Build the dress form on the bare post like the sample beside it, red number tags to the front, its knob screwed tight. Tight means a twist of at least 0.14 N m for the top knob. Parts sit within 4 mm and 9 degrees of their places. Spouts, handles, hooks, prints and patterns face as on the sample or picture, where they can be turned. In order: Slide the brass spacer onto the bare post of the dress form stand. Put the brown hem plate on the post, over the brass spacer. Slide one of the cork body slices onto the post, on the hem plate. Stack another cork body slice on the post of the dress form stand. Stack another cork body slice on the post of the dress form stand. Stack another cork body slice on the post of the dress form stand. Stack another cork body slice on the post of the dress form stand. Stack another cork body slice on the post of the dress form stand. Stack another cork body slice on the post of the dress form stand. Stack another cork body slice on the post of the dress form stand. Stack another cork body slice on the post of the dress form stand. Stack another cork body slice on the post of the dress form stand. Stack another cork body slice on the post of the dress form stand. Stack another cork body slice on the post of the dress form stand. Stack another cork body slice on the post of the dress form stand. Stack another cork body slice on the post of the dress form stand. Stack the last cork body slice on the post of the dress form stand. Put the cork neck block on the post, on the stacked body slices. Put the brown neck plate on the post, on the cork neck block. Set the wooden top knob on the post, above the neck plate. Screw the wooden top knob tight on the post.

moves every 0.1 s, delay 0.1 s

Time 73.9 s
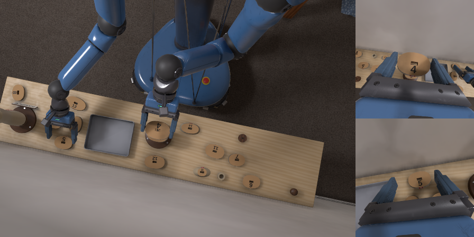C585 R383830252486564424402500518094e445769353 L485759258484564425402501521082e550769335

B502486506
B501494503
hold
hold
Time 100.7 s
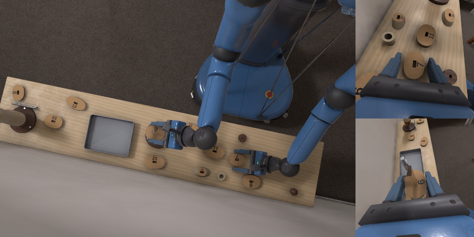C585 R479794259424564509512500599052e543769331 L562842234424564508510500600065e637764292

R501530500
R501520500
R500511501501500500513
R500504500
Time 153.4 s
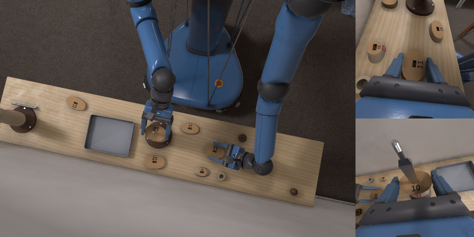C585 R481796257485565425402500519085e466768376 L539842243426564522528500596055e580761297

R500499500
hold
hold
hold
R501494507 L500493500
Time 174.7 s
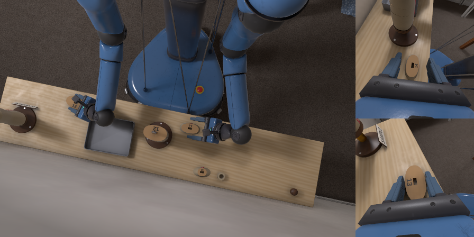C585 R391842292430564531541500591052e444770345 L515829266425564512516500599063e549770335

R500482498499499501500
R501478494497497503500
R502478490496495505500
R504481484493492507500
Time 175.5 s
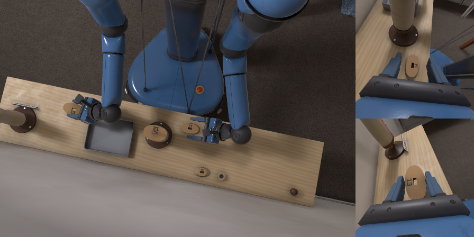C585 R394828283418557509524518595052e445770353 L515829266425564512516500599063e549770335

R513481477489487507500
R515480478489487507500
R517479478489486506500
R519479479489486506500
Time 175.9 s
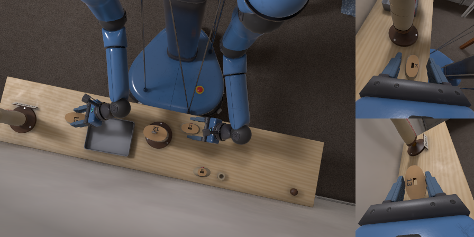C585 R399821274413548487504534594052e444769359 L515829266425564512516500599063e549770335

R520478480489486505500
R522478481489486505500
R524477481489486504500
R525477482490485503500
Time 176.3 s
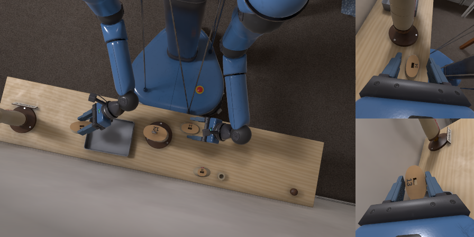C585 R409810264416535458479550584052e441769364 L515829266425564512516500599063e549770335

R525477483490484503500
R525476482490484503500
R526476482491484503500
R526476483492484502500
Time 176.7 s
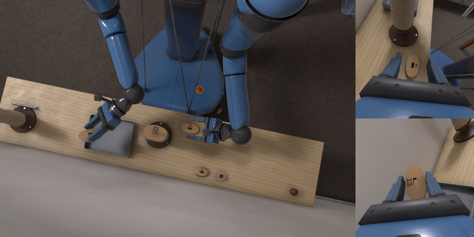C585 R420800256428524435459561568052e438768368 L515829266425564512516500599063e549770335

R526476483493483502500
R526476483493483503500
R526475484493482503500
R525475485494482503500
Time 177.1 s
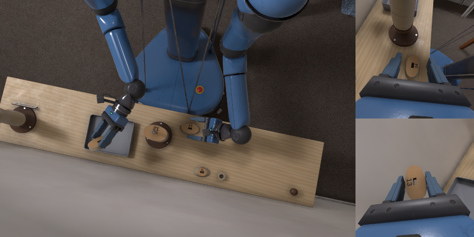C585 R430791249443514419444565551052e436767371 L515829266425564512516500599063e549770335

R525475486495483504500
R524475487496483505500
R524475489496483506500
R524476492495483506500
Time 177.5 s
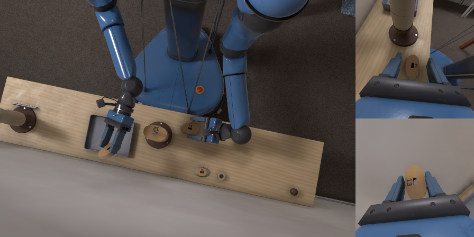C585 R443779242469504405428565526052e436766373 L515829266425564512516500599063e549770335

R525476494495483506500
R525477497496483507500
R525477499496483508500
R525478502495484508500
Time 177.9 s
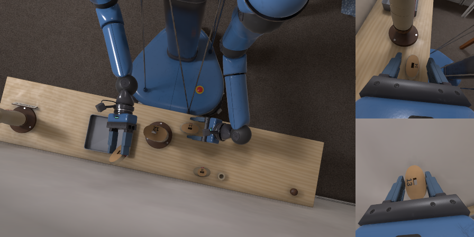C585 R454768240494495400419558502052e437765376 L515829266425564512516500599063e549770335

R525479504495484508500
R525481507496484509500
R525482509496484510500
R524483511496484510500
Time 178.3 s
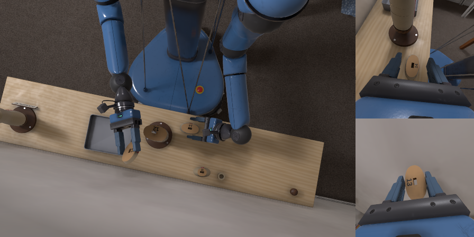C585 R465759242519490402414546478052e439765378 L515829266425564512516500599063e549770335

R523485513496485509500
R523488516496485510500
R522489517496485510500
R521491519497485510500
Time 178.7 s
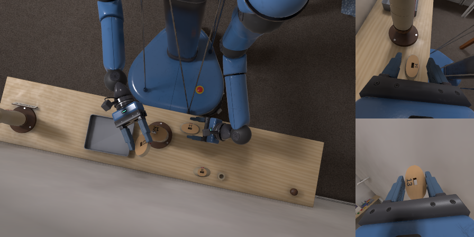C585 R474754247540488409415534458052e441764380 L515829266425564512516500599063e549770335

R520494520497485511500
R519496520497485511500
R518497519497485511500
R517499518498485511500
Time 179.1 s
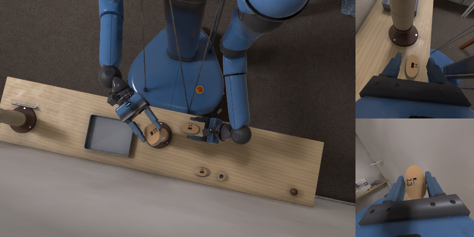C585 R484750257563493423424516437052e443764381 L515829266425564512516500599063e549770335

R515501516499485511500
R514504514499485511500
R512506511500485511500
R509508508501486512500
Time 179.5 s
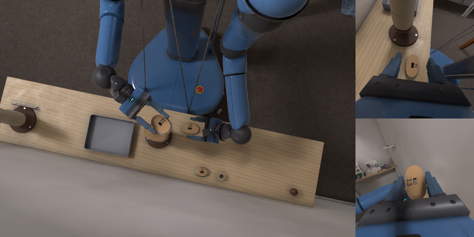C585 R491751264579503439439502421052e445765378 L515829266425564512516500599063e549770335

R507509505502487513500
R504511501503487513500
R501512498504487513500
R497512495505489514500
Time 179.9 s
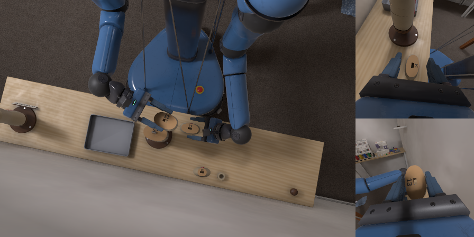C585 R494754267587518454455495411052e445768368 L515829266425564512516500599063e549770335

R494511492506490515500
R490509490507491515500
R487508489507493515500
R484507490507494515500
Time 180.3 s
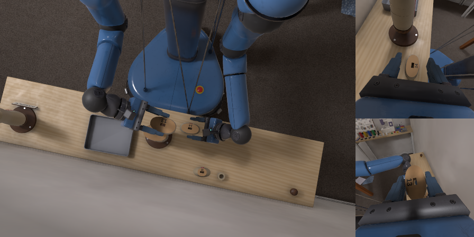C585 R491760263586543474473494404052e445770351 L515829266425564512516500599063e549770335

R483504491507495514500
R486502493506497511500
R491500496504499508500
R495500499
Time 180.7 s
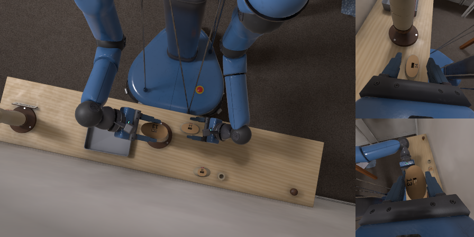C585 R485762259578560484481499402052e444769335 L515829266425564512516500599063e549770335

hold
hold
hold
R502504500500499500500 L498508501
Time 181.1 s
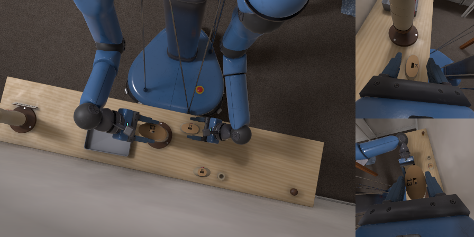C585 R483762259575564485481500402052e444769334 L515829266425564512516500599063e549770335

R504508500 L496516501
R503511500 L496522501
R501513500 L497524501
R499516500 L498521500
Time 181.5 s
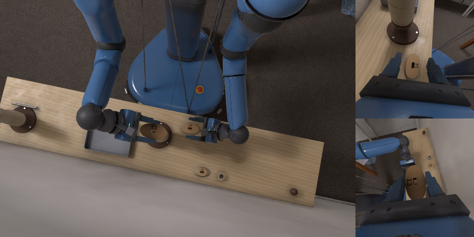C585 R484765259575564486482500402052e444769335 L514836267424564513516500599063e550770334

R499520501 L500515500500499500460
R500523501
R500524500 L500502500
R500524500 L500500500
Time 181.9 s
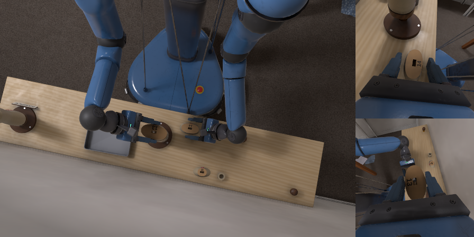C585 R484774259575564486482500402052e444770339 L513842267424564512515500599063e550770331

R500523500
R500517500
R500511500500500501512
R500505500
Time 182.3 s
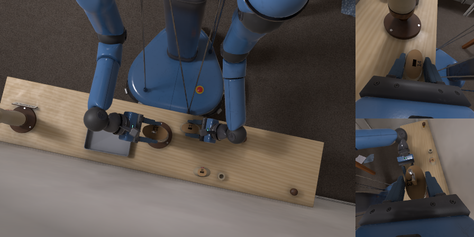C585 R484784259575564486482500402052e444770343 L513842267424564512515500599046e550770331

hold
hold
hold
hold
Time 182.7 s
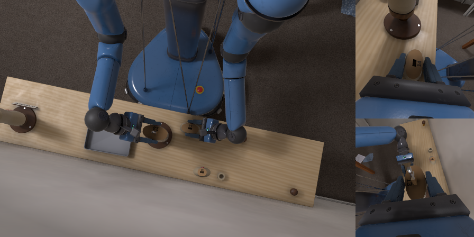C585 R484785259575565486482500402061e444770343 L513842267424564512515500599046e550770331

hold
hold
R493494502 L500493500
R486489503 L499484498
R481486505500501499500 L495475493500498498500
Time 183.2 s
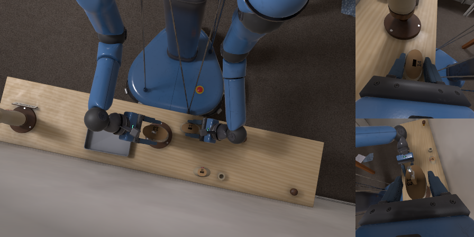C585 R483784259575565486482500402064e444770343 L513841267424564512515500599046e550770332

R478487508 L491469486500495497500
R480498516502503499500 L487467478500493496500
R483510524503506499486 L483467472500491495500
R483518531504509499500 L482467469499490494500
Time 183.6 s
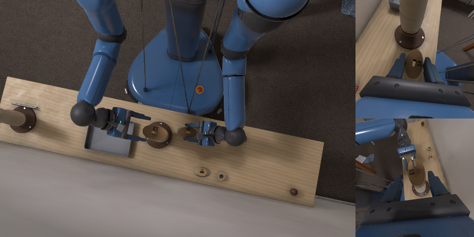C585 R475779262575564485480500402064e444770346 L511831262426567508510499599046e550770334

R484523535504510498500 L483468469499489494500
R494526533503508498500 L484469471500490494500
R505528527503506500500 L485472473500491494500
R517531520502504501500 L489479479500493496500
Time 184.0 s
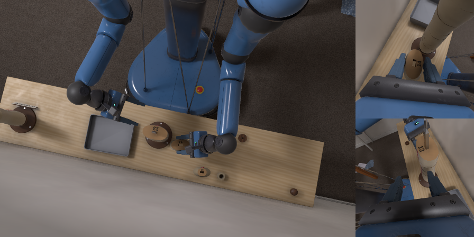C585 R468788275575563479468507406062e450768364 L503816249433574497495499600046e551770329

R525532515501502500500 L493487486499495498500
R522526511 L496493493
R514517508
R507508504
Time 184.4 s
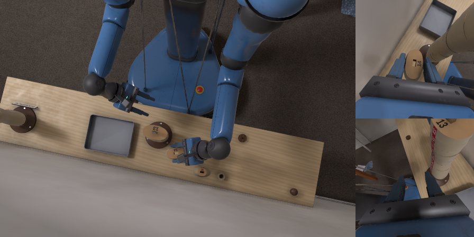C585 R476803284574563477463509408050e451765376 L499808240437577490486501599046e550770324

hold
hold
hold
hold
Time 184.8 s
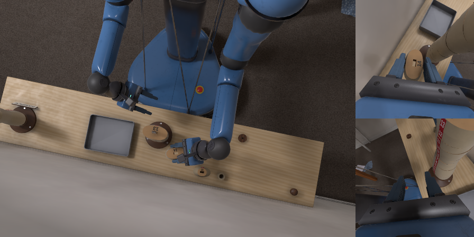C585 R478805285574563477463509408050e450765377 L499808240437577490486501599046e550770324

B500501499
B498504496
B496508492
B493513487
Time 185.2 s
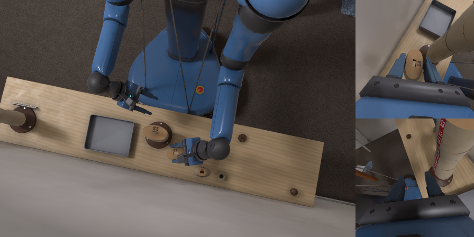C585 R478805286574563476462509408050e451765378 L499808241437578491487500599046e550770324

B491518483
B488522479
B487526475
B485530471
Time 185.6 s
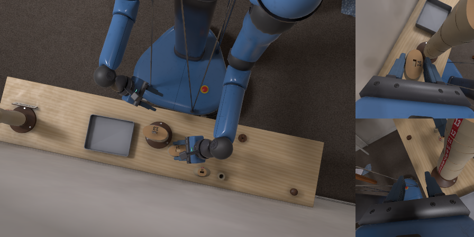C585 R484805290572563472457509410050e460765383 L501808244437577495492500600046e557770324

B484533468
L501500500 B482536466
B481539463
B480541460
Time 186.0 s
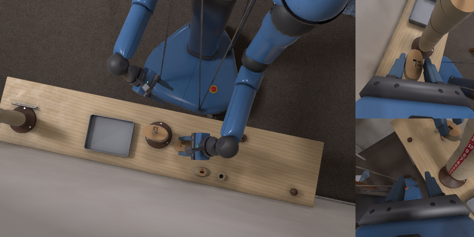C585 R493805296569563465448509415050e478765390 L506808248437577501502501600046e569770323

B480543458
B479545457
B478546456
B478546456
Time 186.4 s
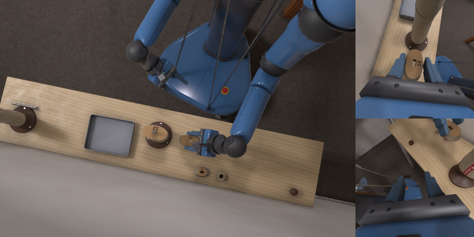C585 R506805302564563456438509422050e503765398 L513808254437577509515501599046e584770319

B478547456
B478546456
B478545456
B478544457
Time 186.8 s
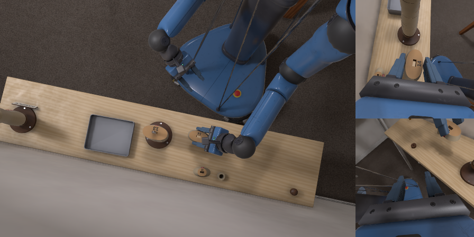C585 R521805307557563448428509432050e531765402 L521808258439577518529501596046e601770313

B479543459
B481540461
B482537464
B483535467
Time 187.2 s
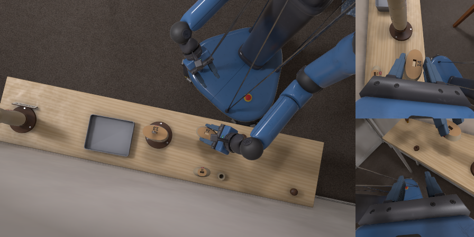C585 R535804310550563441420509441050e557765403 L529808261442577525540501592046e615770306

L499500500500500499500 B484532470
B486528473
B488524476
B490520481
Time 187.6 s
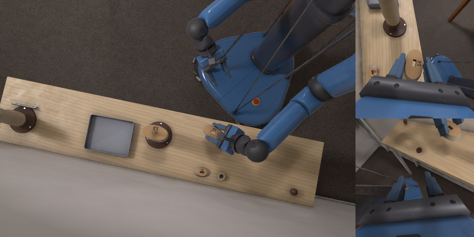C585 R545805310545564437415509449050e576765401 L535808262445578530548500588046e625770299

B492515485
B494511489
B497507493
hold
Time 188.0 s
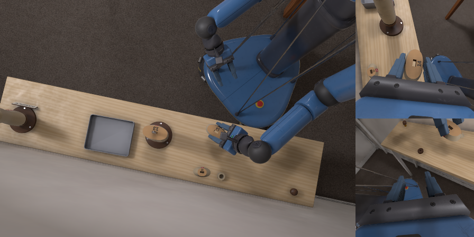C585 R550805311542564435413509452050e586765400 L537808263446578533552500585046e629770295

hold
hold
hold
hold
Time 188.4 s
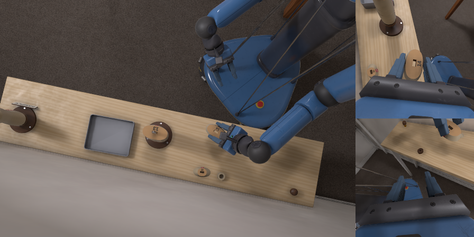C585 R549805311542563435413509452050e587765399 L537808263446578533552500585046e630770295

hold
L495493500500499500500
L486485500500498501500
L477475500500496502500
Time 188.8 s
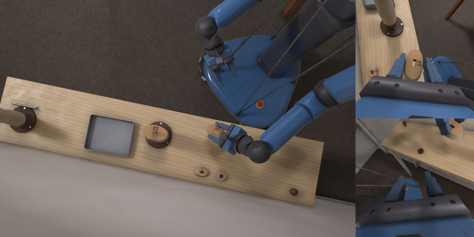C585 R550805311542563435413509452050e587765399 L536807263446578532552500586046e629770295

L470466500501495502500
L465461501501495502500
L463460500500494503500
L463459500500494503500
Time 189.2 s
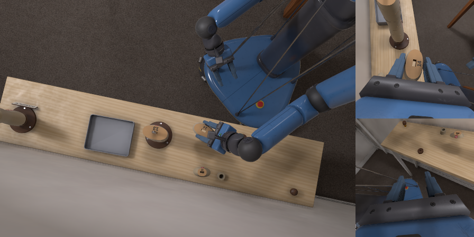C585 R550805311542563435413509452050e587765399 L524793263442576529546501589046e622769290

L464459500501494503500
L464459501501494503500
L463459501500494502500
L464460500500494502500
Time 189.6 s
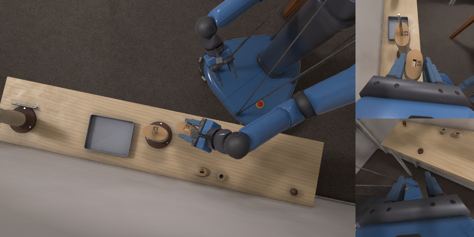C585 R550805310542563435413509452050e587765399 L506773263436573523536502593046e608766284

L464464499501494503500
L463478496502493505500
L463491492503491507500
L469500491504492507500
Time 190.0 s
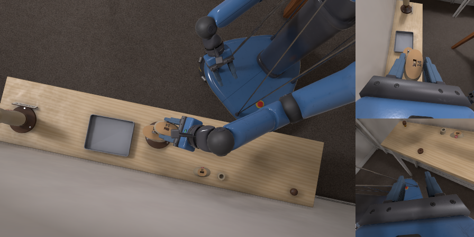C585 R550805311542563435413509452050e587765399 L489761261430569518526502596046e594760280

L478504493503494505500
L489503496
L498502499500499501500
hold
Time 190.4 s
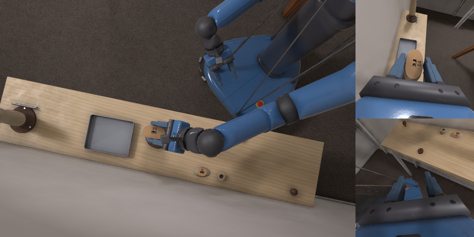C585 R550805310542563435413509452050e587765399 L481762259425564515519500598046e591758279

hold
hold
hold
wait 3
R503503493 L499503501
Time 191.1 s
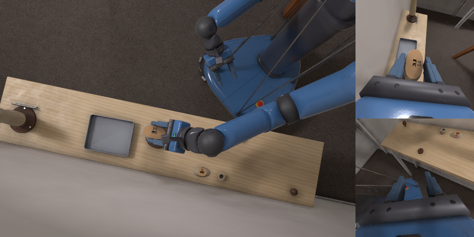C585 R550805311542563435413509452050e587765399 L481762259425564515519500598046e591759279

R506507484500501501500 L497507502500499500500
R510512474500503501500 L497510502
R513516465499504502500 L499511501
R516518459499504502500 L500514500
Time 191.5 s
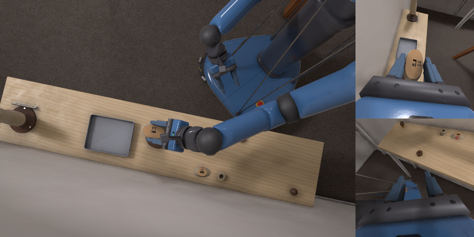C585 R552808304540564434412508454050e583766401 L480765259425564514518500598046e592759280

R517519457499504502500 L500518499
R517520455499504502500 L500520499
R517520455499504502500 L501520500
R517519455499504502500 L501519500
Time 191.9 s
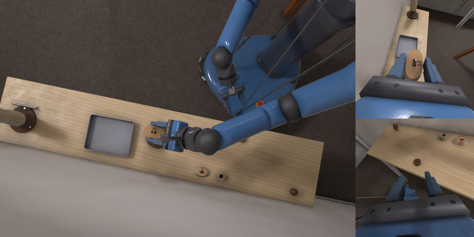C585 R561818283534564431409505460050e572768398 L480773259425564514518500598046e594760281

R517519456499504502500 L500519500
R516519458499504502500 L500515500
R515518461499504502500 L501509500500500500510
R511513470500503502500 L501504500500500500509
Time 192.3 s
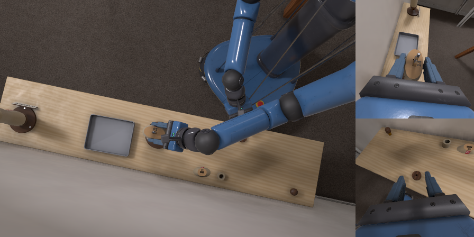C585 R569826264528564428406501465050e565770385 L480781259425564514518500598046e596761282

R507508481500502501500
R504504491
R501501497
hold
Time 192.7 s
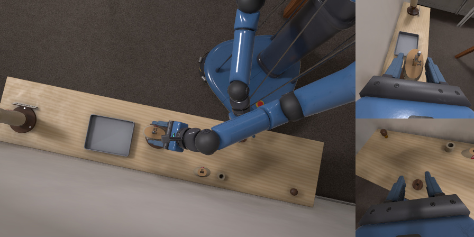C585 R572829257525564428406500467050e563770376 L480781259425564514518500598055e596761282

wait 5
L500499501
hold
L500499500
hold
